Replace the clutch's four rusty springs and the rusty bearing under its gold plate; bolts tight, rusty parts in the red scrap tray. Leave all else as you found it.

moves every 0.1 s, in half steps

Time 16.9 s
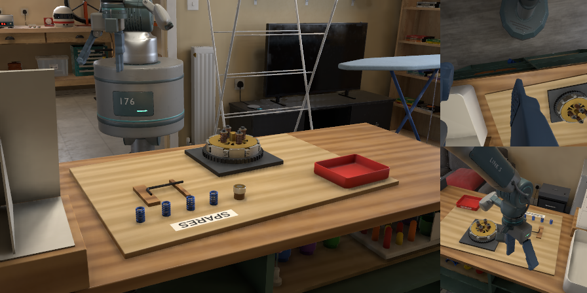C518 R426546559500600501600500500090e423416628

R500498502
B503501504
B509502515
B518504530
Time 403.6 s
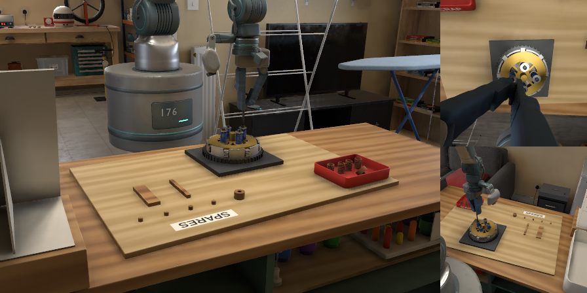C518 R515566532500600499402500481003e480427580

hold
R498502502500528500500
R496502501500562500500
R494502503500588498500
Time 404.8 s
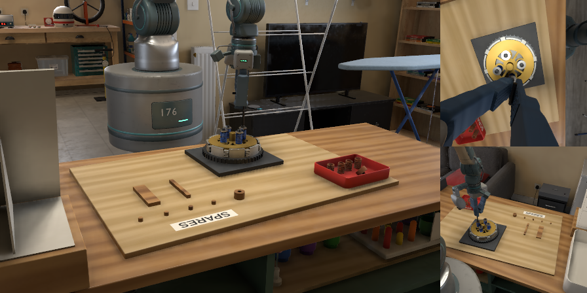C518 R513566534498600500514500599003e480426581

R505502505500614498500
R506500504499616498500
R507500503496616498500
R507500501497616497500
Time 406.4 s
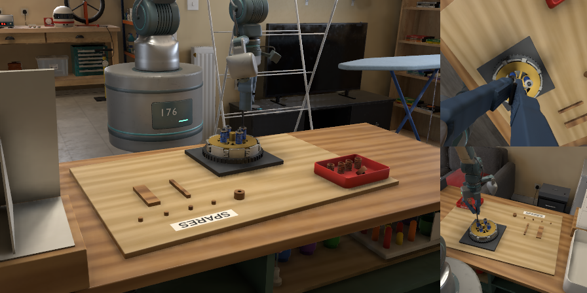C518 R516567533501600501459501409003e481427580

R497498497497568499500
R499492498497530499500
R500486500500492500500
R501486502500448500500
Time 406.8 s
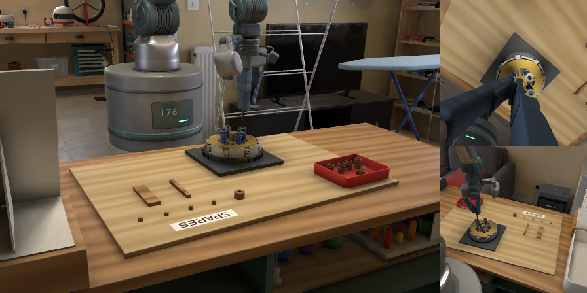C518 R516566532501600500438500422003e480427581

R502492506500412500500
R501496509500394500500
R501496508500392500500
R499498508500390500500
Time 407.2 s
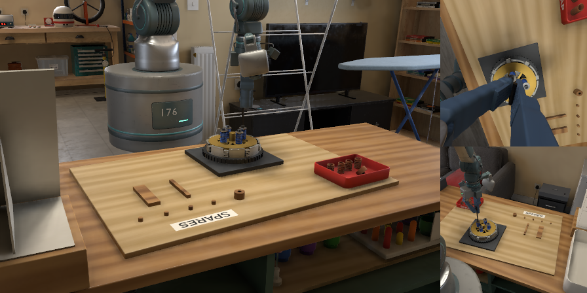C518 R517565533500600500506500400003e480426581

R497498508500390500500
R496498507500390500500
R494498508500388500500
R494498508500388500500
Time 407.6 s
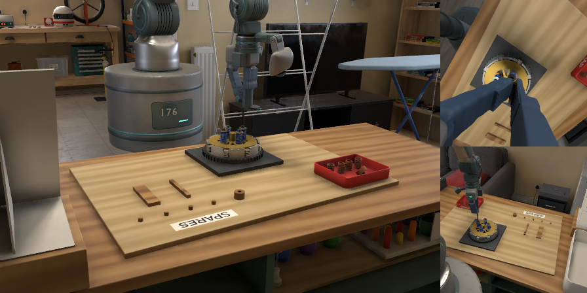C518 R516565535500600500579500438003e480426582

R492498506500388500500
R491498504501390502500
R492498502500390502500
R492498500500390500500
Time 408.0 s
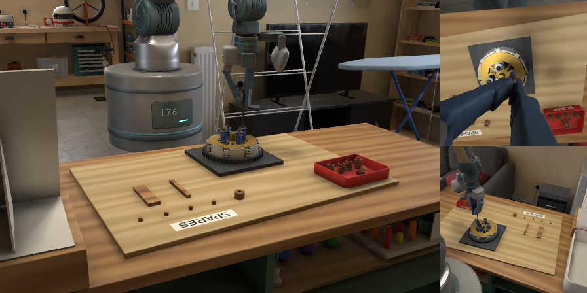C518 R515565535499600500598501517003e479425582

R492498499500388500500
R492496499500388500500
R492496497500388500500
R493498496499388501500
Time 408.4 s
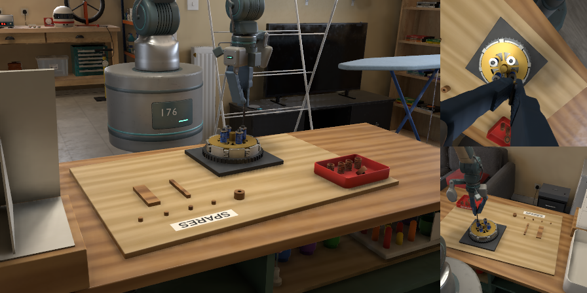C518 R514565535500600500552500585003e479425582

R494498494499388503500
R496498495501390502500
R499498494500390500500
R501498494500390500500
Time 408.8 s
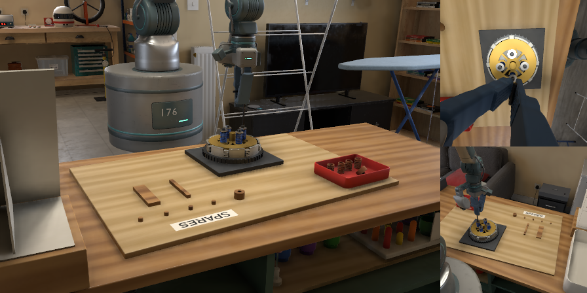C518 R513565533500600500471500596003e478425582

R501498496500388500500
R502498496500388500500
R503498497500392500500
R503496498498410501500
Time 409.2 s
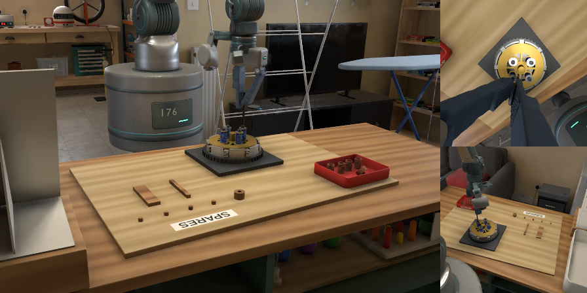C518 R514565532500600500410500543003e479426581

R504496498498436501500
R502496501499466498500
R498498502500488498500
hold
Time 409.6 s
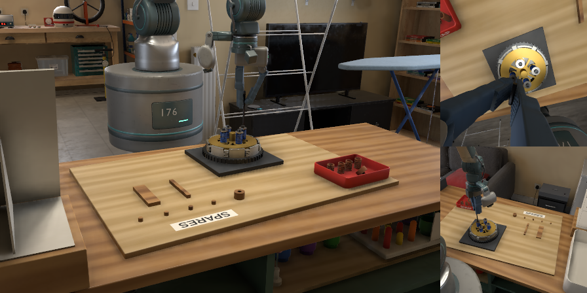C518 R514565532501600500401501513003e479426581

R498498500500500500500
hold
R498500502
R496502502
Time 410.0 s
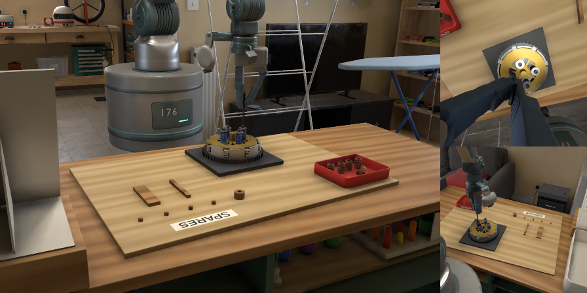C518 R514565532500600500401500513003e479426581

R496508502
R498510502
hold
hold
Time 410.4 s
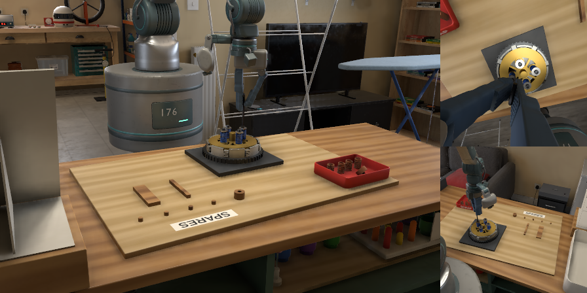C518 R514567532500600500401500513003e479427580

R496502503500526500500
R496502503500558500500
R495502505500584500500
R494502506500600500500
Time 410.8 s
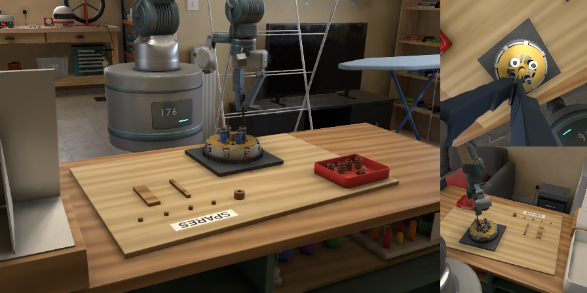C518 R513567532500600500413500549003e479427580

R495502507500606500500
R497502508500608500500
R498500509500610500500
R499500506501610498500
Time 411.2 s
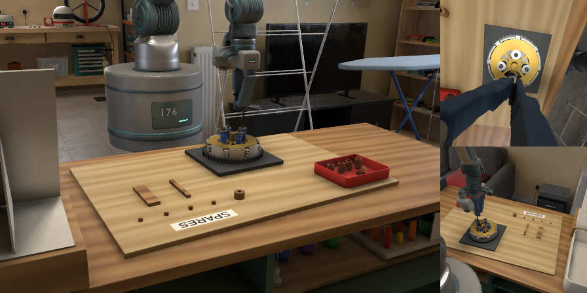C518 R513567534499600499475500597003e479426581

R500500506501608498500
R502500506500608498500
R505500505498610498500
R506500504497610499500
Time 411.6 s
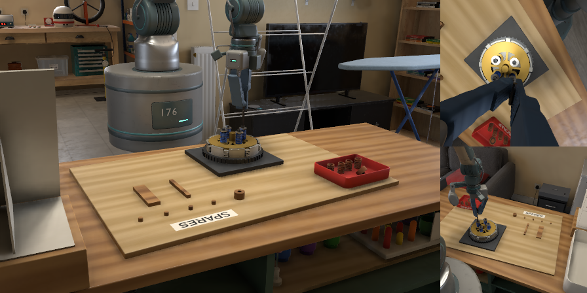C518 R513567535499600500553500584003e480426581

R507500503499610498500
R506500500499610496500
R506500499498608496500
R507500499498608499500
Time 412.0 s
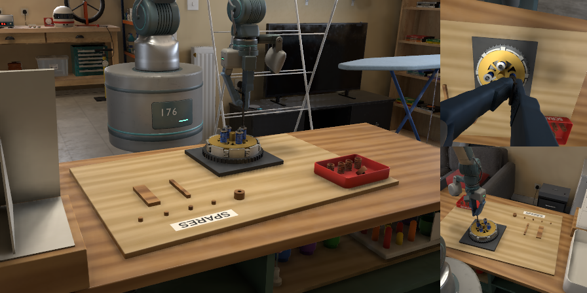C518 R515567536499600501598500519003e480426581

R507500497498610500500
R506500496498610498500
R503500493498608498500
R501500493497608499500
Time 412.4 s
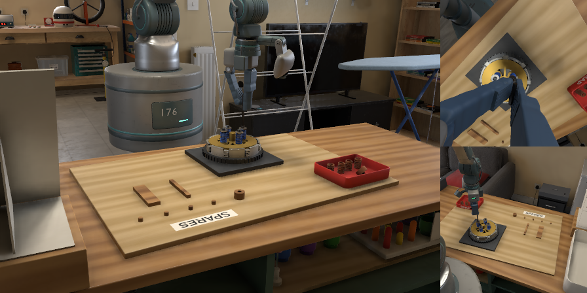C518 R516567535500600502581501441003e481427581

R501500492497610500500
R500500492497610500500
R498500492497610501500
R496500492498608499500
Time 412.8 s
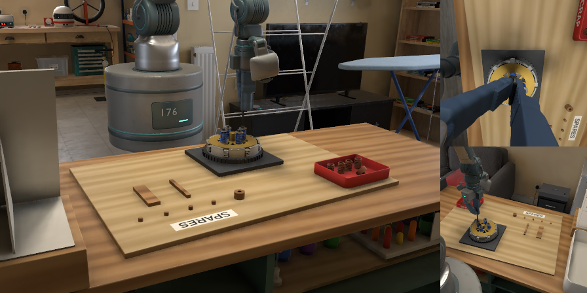C518 R517567534500600501512501401003e481427580

R495500493498608500500
R494500494498606500500
R495500495498588501500
R495498498498562501500
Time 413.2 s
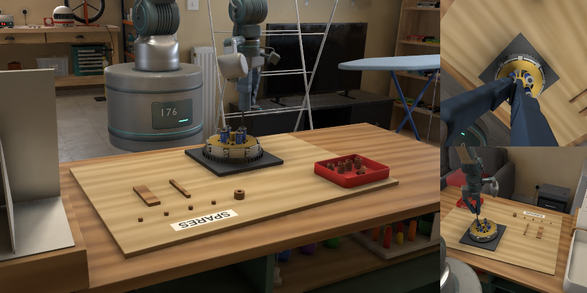C518 R516567532501600501442501419003e480427580

R496492498498526501500
R497486500500490500500
R500484503500446500500
R501492504498412501500
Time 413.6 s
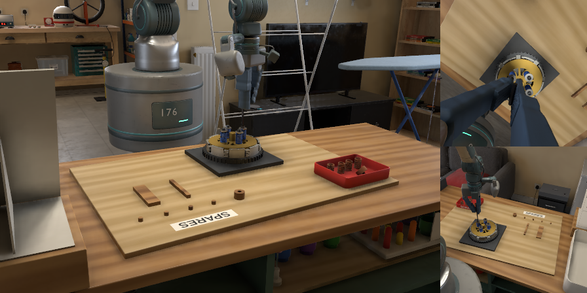C518 R516565532500600501447501415003e480426581

R503498508498396501500
R501498508500392500500
R499496508500390500500
R498496508500390500500
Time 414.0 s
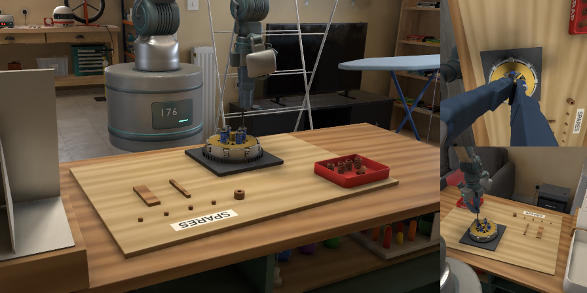C518 R516565534500600500525500403003e480426582

R496498507500388500500
R494498508502388501500
R494498508502388501500
R494498505500388500500
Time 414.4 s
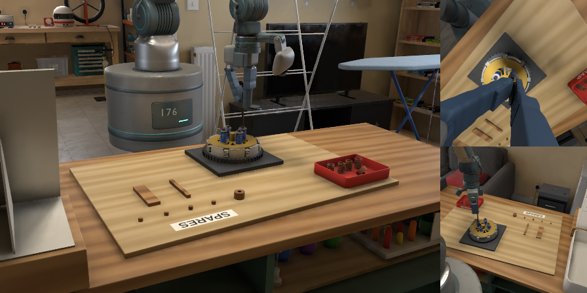C518 R516565535499600500589501454003e480426582

R493498504500390500500
R490498503500390500500
R492498500500390500500
R492498501500390500500
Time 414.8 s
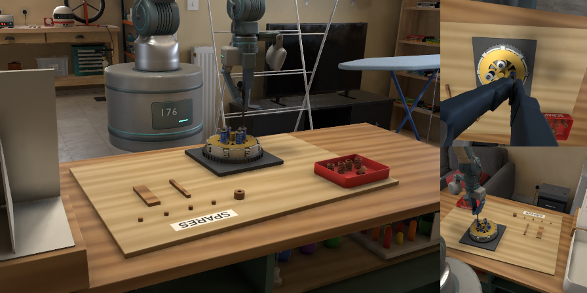C518 R514565535500600500594500535003e479425583

R492498499501388503500
R492498497501386503500
R493498496500388500500
R494498494500390500500
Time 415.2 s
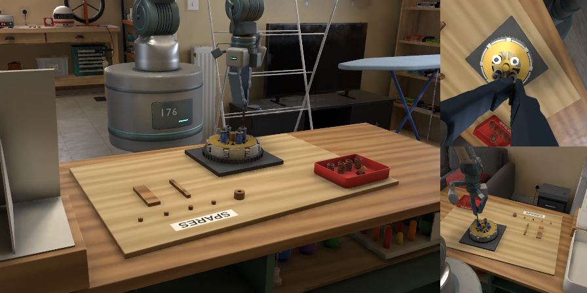C518 R513565534500600500535500594003e479425582

R496496495500390500500
R499498496500388500500
R500498494500388500500
R502498494499390502500
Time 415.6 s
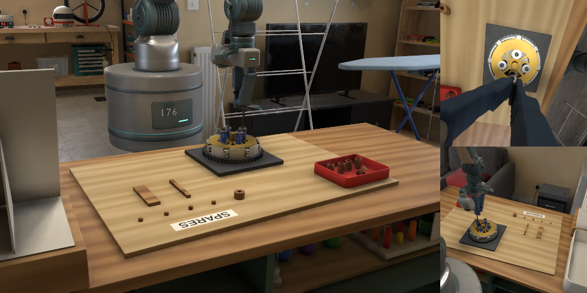C518 R513565533500600500454500589003e478426581

R502496496499390502500
R504498498498392499500
R503498498499410498500
R502498499500434500500
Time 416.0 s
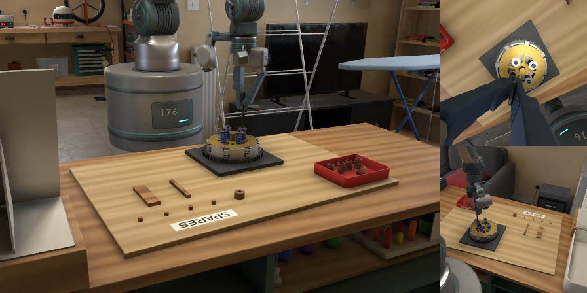C518 R514565532500600500405500531003e479426581

R500496500500464500500
hold
hold
R498498502
